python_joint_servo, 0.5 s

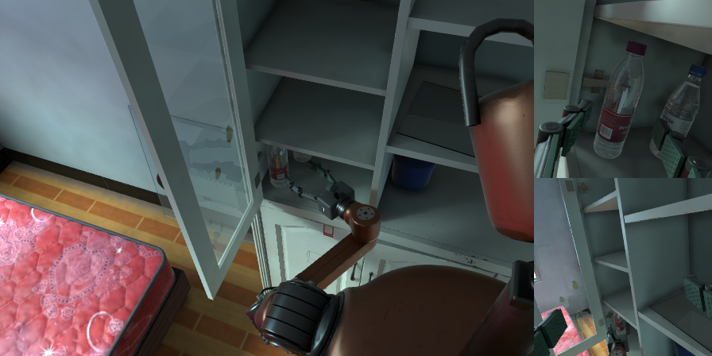R joints 41 49 17 141 -92 69 13, 362 -86 1579, 53 85 -7, 85 -52 11, 138. L joints 14 21 -28 87 -57 -88 -89, 587 449 1110, 49 86 -14, 87 -50 0, 79. Torso joints 633. Camera -264 126 2228, 56 29 -78, 37 -92 -8
right.servo_j([0.711, 0.858, 0.305, 2.460, -1.603, 1.196, 0.229])
right.gripper.move(0.138)
left.servo_j([0.237, 0.372, -0.485, 1.511, -0.997, -1.541, -1.547])
left.gripper.move(0.079)
torso.move(0.633)

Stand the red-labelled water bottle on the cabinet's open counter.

left.servo_j([0.270, 0.424, -0.443, 1.416, -0.944, -1.449, -1.502])
